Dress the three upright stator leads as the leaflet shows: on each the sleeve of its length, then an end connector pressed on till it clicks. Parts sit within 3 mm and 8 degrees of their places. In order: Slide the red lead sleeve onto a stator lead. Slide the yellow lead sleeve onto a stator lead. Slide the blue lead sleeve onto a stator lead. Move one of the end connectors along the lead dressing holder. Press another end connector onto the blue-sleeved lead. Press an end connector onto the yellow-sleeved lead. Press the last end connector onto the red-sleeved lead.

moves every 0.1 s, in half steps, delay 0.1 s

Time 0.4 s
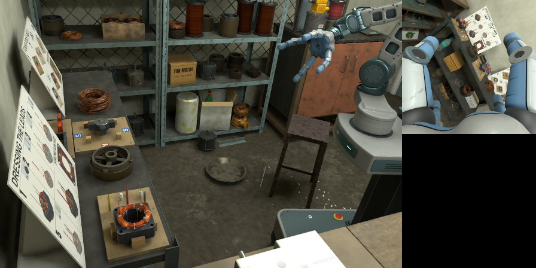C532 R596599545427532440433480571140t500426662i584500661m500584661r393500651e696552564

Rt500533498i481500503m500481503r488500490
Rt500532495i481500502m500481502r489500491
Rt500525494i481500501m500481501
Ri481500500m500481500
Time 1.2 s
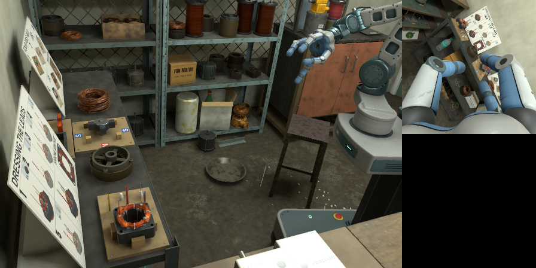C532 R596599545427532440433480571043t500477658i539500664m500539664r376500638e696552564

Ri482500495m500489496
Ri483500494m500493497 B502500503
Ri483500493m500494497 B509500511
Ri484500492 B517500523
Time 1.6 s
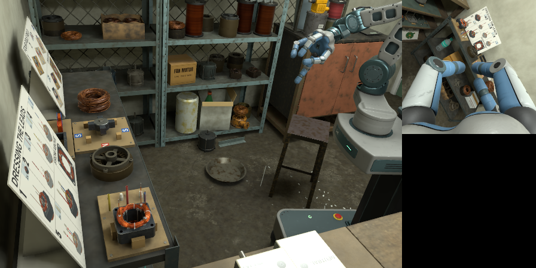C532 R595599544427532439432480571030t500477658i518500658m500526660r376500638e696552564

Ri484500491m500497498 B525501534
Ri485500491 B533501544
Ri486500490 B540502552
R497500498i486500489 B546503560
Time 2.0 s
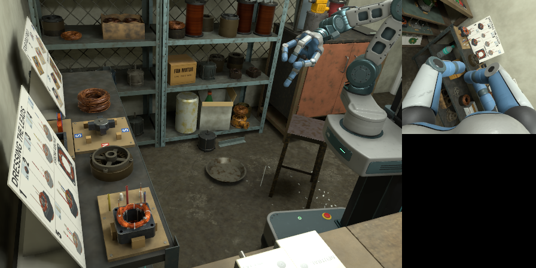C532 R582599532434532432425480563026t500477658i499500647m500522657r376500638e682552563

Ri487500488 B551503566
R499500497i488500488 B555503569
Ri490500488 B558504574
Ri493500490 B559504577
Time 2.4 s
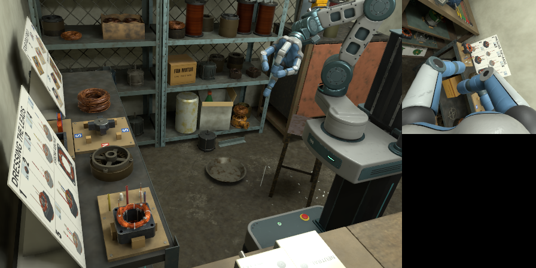C532 R562599506450532419413480545026t500477658i483500633m500522657r376500638e655552557

Ri496500492 B559504575
R501500498i497500493 B557504573
Ri498500494 B555504571
Ri498500494 B552504565
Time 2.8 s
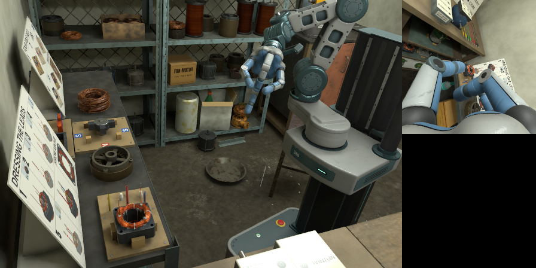C532 R547599472471532410405480524026t500477658i477500623m500522657r376500638e624552544

Ri499500494 B547503559
Ri499500494 B541502551
Ri499500494 B534502542
R501500503i500500494 B527501534
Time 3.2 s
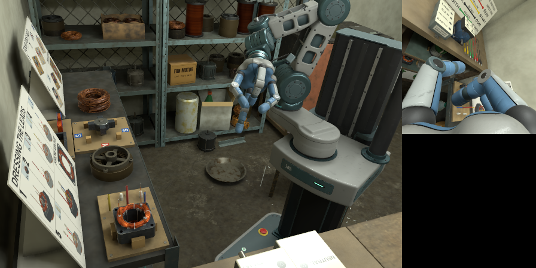C532 R540599444487532406402480506026t500477658i476500616m500522657r376500638e603552528

Ri500500494 B519501523
Ri500500494 B510501512
R501498503i500500494
Ri500500494
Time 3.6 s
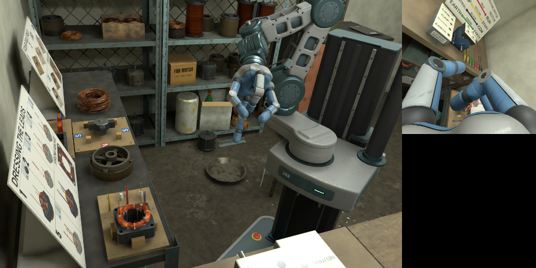C532 R539599434493532406402480500026t500477658i475500609m500522657r376500638e595552520

Ri500500494
Ri501500494
Ri501500494
hold
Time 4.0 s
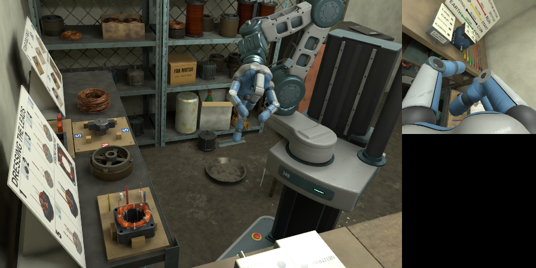C532 R539599435493532406402480501026t500477658i476500601m500522657r376500638e595552520

hold
R481510497505498515500
R461522494511496531500e473494504
R446532491516494541500e462492507
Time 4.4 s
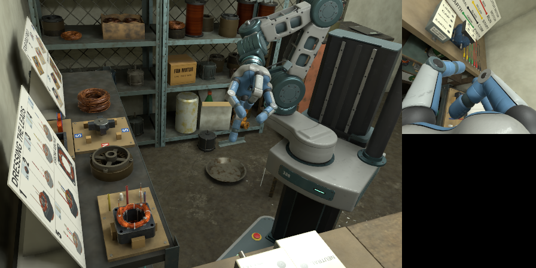C532 R536601434491534406404473499026t500477658i476500598m500522657r376500638e594552520

R438538493521492549500e460492503
R424544492527490558500e453494499
R414552492532486566500e449496491
R412554493536482570500
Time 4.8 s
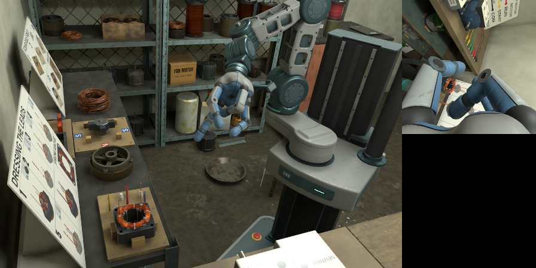C532 R521610433483544412422440485026t500477658i476500598m500522657r376500638e584550520

R412556493540478571500
R413554494543476570500
R417550496544474569500
R421548497546472565500
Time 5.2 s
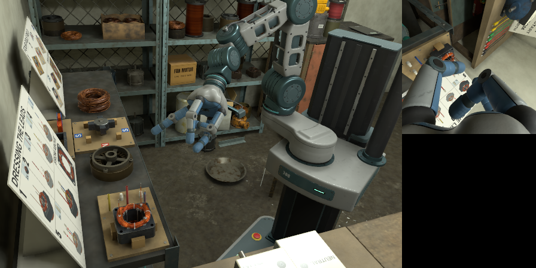C532 R502622432471557423466419453026t500477658i476500598m500522657r376500638e572550515

R423546498548472562500
R426542497551470561500
R430540498552466560500
R437536498551466554500
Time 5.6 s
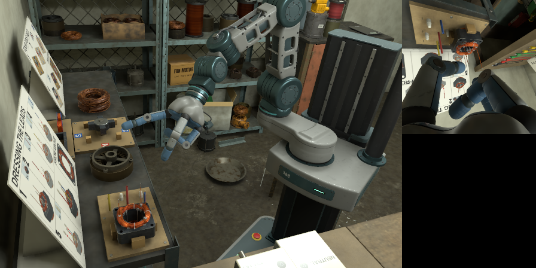C532 R486632431460566437516437424026t500477658i476500598m500522657r376500638e563551508

R442530498548470548500
R453522499543474540500
R462516499536478533500
R469514499529482526500
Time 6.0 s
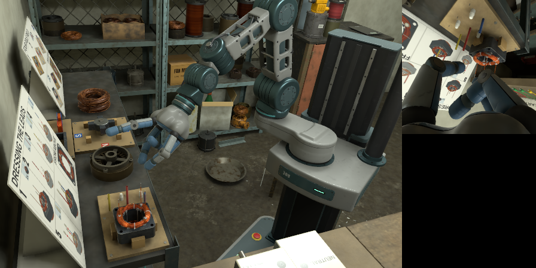C532 R474638431450570449549475417026t500477658i476500598m500522657r376500638e555553501

R475510498525486521500
R481508500521488516500
R487504499516490513500e494508494
R493502500
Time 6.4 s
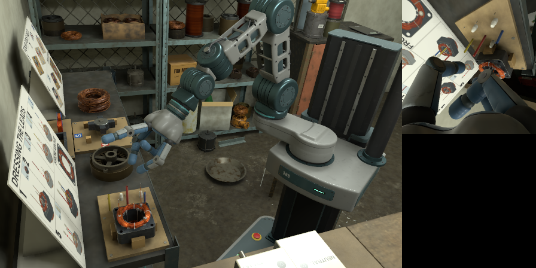C532 R469640431446571456561497421026t500477658i476500598m500522657r376500638e552553497

R499502502503500502500
hold
hold
R497514498
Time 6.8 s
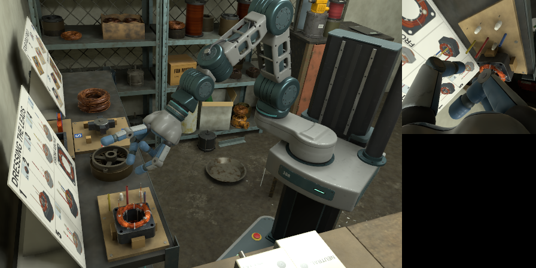C532 R468640431445571457562500421026t500477658i476500598m500522657r376500638e552554497

R491530492
R487542487
R485548486
R487548487
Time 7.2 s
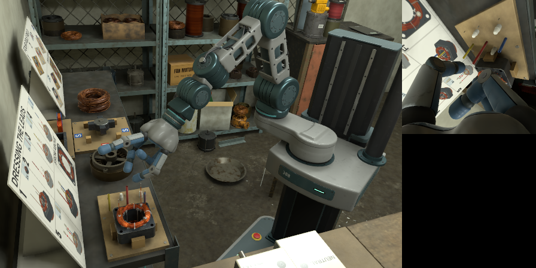C532 R466647430445571457561500421026t500477658i476500598m500522657r376500638e548556494

R489544488
R491532492
R493522493
hold
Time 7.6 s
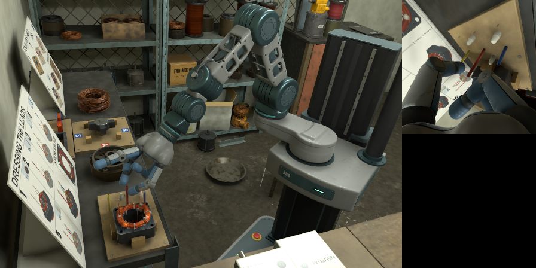C532 R463656427445571457561500421026t500477658i476500598m500522657r376500638e542560488

hold
R502500501
hold
Rt500510500m500493500
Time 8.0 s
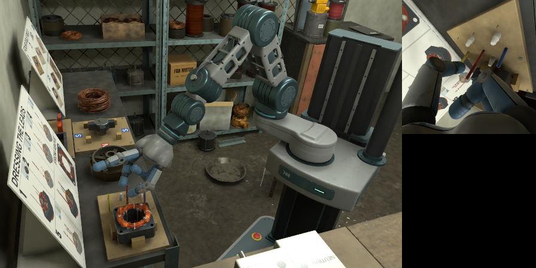C532 R463657427445571457561500421026t500477658i476500598m500522657r376500638e541560487

Rt500512500
Rt500511499m500493500
Rm500494500
Rt500502500
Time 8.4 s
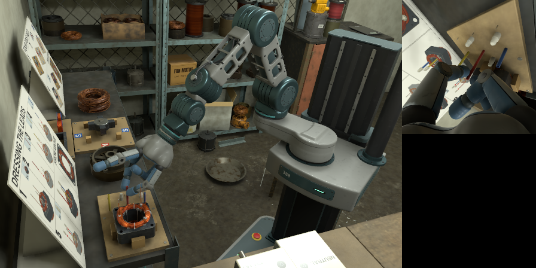C532 R463657427445571457561500421007t500490657i476500598m500515657r376500638e541561487

hold
Rm500497499
Rt500501500m500496499
Rt500502500m500496499
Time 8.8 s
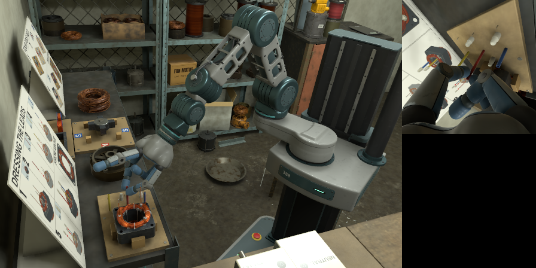C532 R463657427445571457561500421004t500490658i476500598m500512658r376500638e541560487

Rt500503499m500495498
hold
Rt500503497
hold
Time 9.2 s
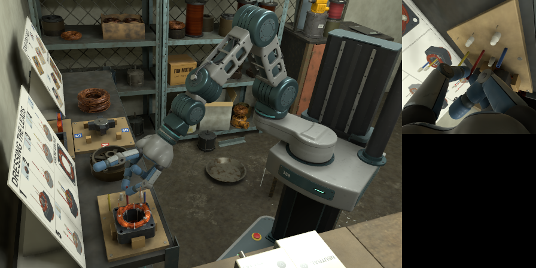C532 R463657427445571457561500421002t500490658i476500598m500512658r376500638e541560487

R500496500
R500480500
R500462500
R500440500
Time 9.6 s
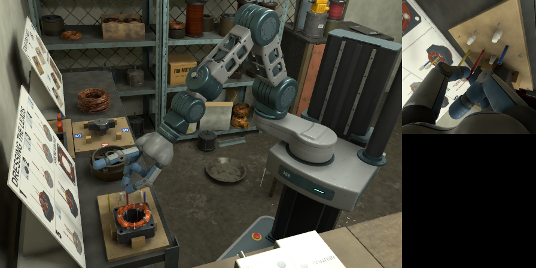C532 R463654427445571457561500421002t500490657i476500598m500511658r376500638e541560488

R500422496500504500500
R507412485500510500500
R517410470500516500500
R527416458500522500500
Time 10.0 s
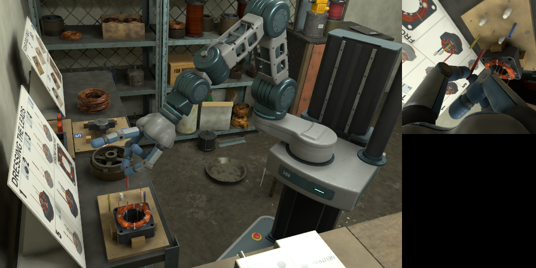C532 R464637425442571460557500418002t500490657i476500598m500511658r376500638e548555492

R534422448500526500500
R538432437500526500500
R542442432500524500500
R542456434502520501500
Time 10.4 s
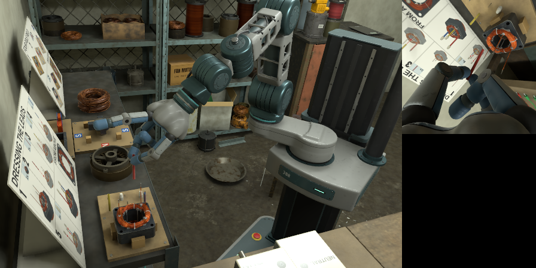C532 R472621414436571470542499409002t500490657i476500598m500511658r376500638e555552488

R538470441502516501500
R528490454
R518504469500504500500
R510506485
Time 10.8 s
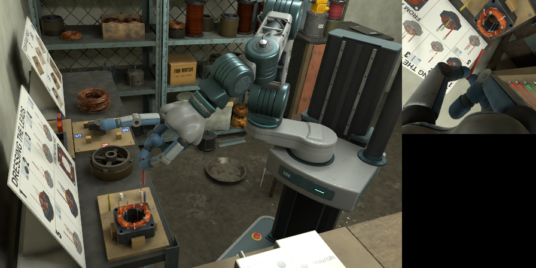C532 R479616403434571476534500406002t500490657i476500598m500511658r376500638e555552478

hold
hold
hold
R502502497
R502502494
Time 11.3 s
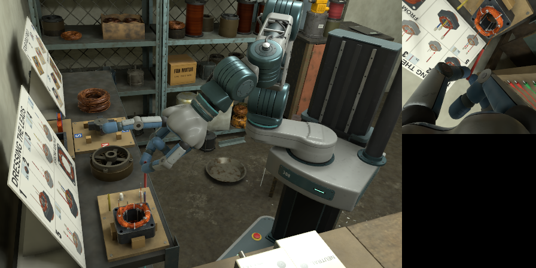C532 R479617402434571476533499406002t500490657i476500598m500511658r376500638e555552476

R500502496
R499504497
R500506500
R500506500
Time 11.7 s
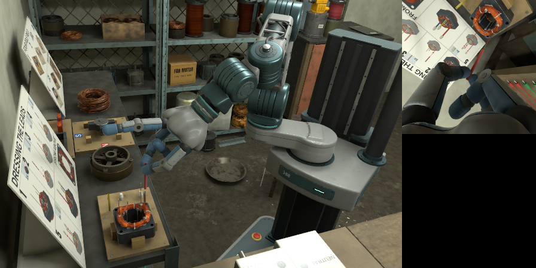C532 R479617401434571476533500406002t500490657i476500598m500511658r376500638e555552475

R500508500
R500510500
R500516500
R501524503
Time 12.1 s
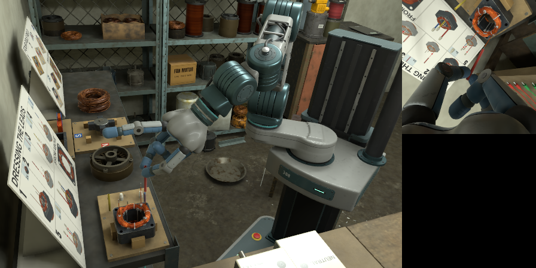C532 R479619401434571476533500406002t500490657i476500598m500511658r376500638e555553475

R500534504e496510495
R498542503e494514491
R498548503
R501552503
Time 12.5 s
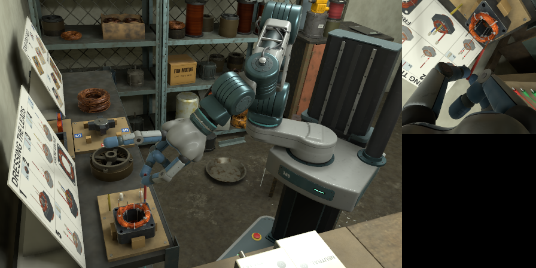C532 R479626402434571477533500406002t500490657i476500598m500511658r376500638e554554473

R501550503
R499544502
R500532500
R500524500
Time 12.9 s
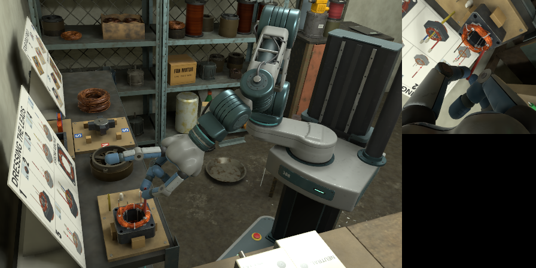C532 R479637402434571476533500406002t500490657i476500598m500511658r376500638e553556470

hold
hold
R500500500
hold
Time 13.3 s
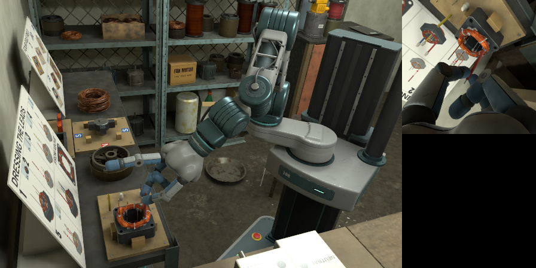C532 R479640402434571476533499406002t500490657i476500598m500511658r376500638e552557469

Rt500490500m500507500
Rt500490498
Rt500490498m500507500
Rt500493500m500508500
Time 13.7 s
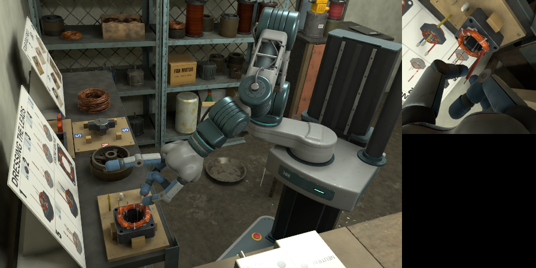C532 R479640402434571476533499406013t500483656i476500598m500515658r376500638e552557469

Rt500497502m500505500
hold
hold
hold
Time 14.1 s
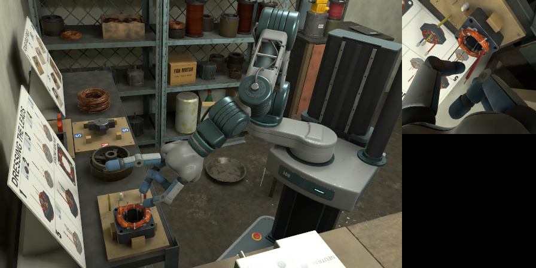C532 R479640402434571476533499406026t500477657i476500598m500522658r376500638e552557469

hold
hold
R500482500
R500464500
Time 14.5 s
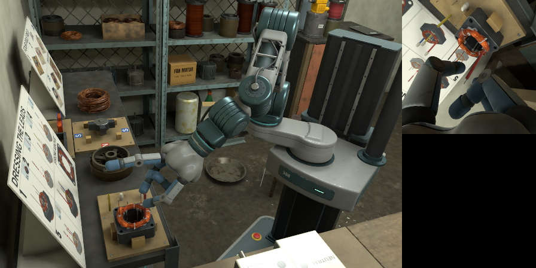C532 R479640402434571476533500406026t500478657i476500598m500522658r376500638e552557469

R499454502500498500500
R494456506501494498500
R483472520502490497500
R468494534504484498500
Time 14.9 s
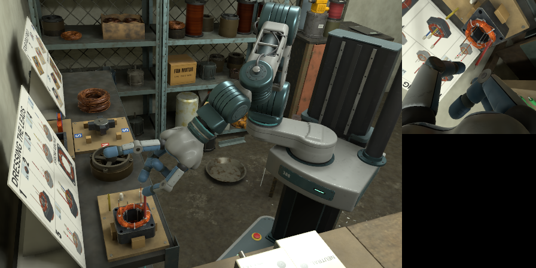C532 R478631403435572475536500407026t500478657i476500598m500522658r376500638e553555473

R455516547502476497500
R446530554503468495500
R444538557504464493500
R446544554504464493500
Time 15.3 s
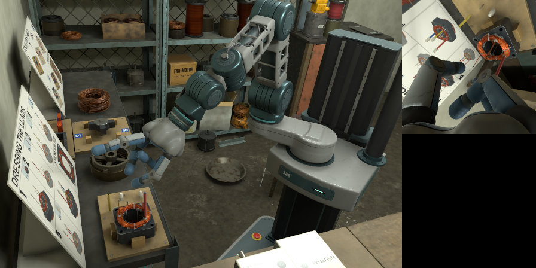C532 R470633412441574467550501414026t500478657i476500598m500522658r376500638e550554482

R448550547503464492500
R449556543503464492500
R451566535502466494500
R455572526502470494500e427550510
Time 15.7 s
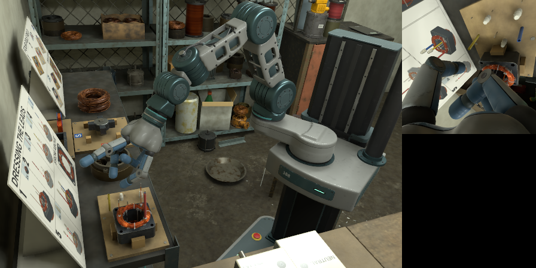C532 R458646422457578455573501432026t500478657i476500598m500522658r376500638e539559487

R469566508502480497500e444550502
R483554496e463536491
R494536491e480516487
R497522493
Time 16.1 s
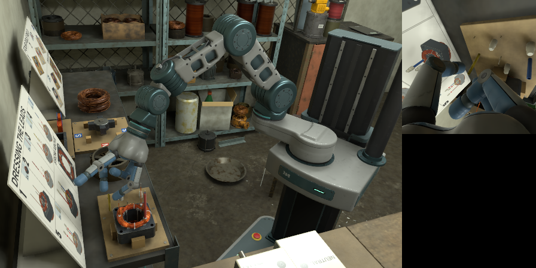C532 R452659424465580451581500442026t500478657i476500598m500522658r376500638e527568487

R498510499
hold
hold
Rt500508500m500493500
Rt500510501
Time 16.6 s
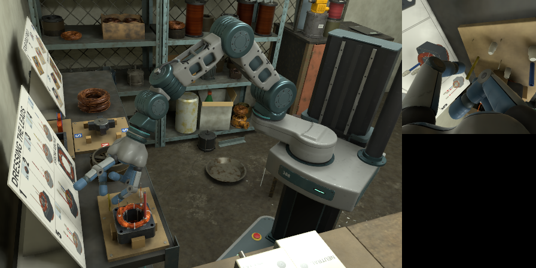C532 R452661423464580451581500441026t500478657i476500598m500522658r376500638e526569486

Rt500511500m500493500
Rm500494499
Rt500503500
Rm500497500
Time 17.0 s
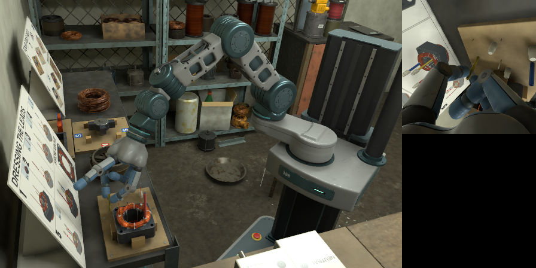C532 R452661423464580451581500441006t500490657i476500598m500514658r376500638e526569486

hold
Rt500501499m500496500
Rt500502499m500496499
Rt500503499m500495499
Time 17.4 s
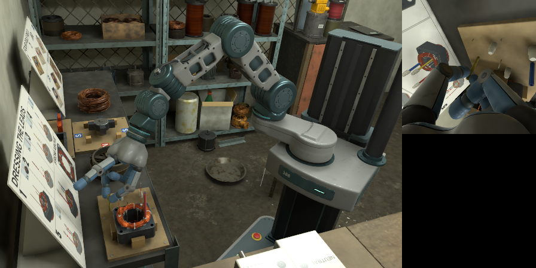C532 R452661423464580451581500441004t500490658i476500598m500512658r376500638e526569486

Rm500496498
Rm500496497
R500498500t500504498m500498497
R498480499
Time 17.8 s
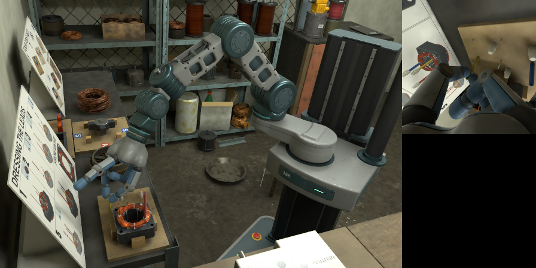C532 R452660423464580451581500441002t500490658i476500598m500511658r376500638e526569486

R501458498
R501432498500502500500
R507416497500506500500
R520410491500516500500
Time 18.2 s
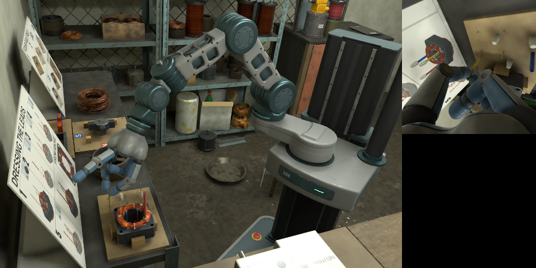C532 R452652423464580451581500441003t500492657i476500598m500513657r376500638e529565487

R537410483500524500500
R555416474500530500500
R566428471501532498500
R571446472501528498500
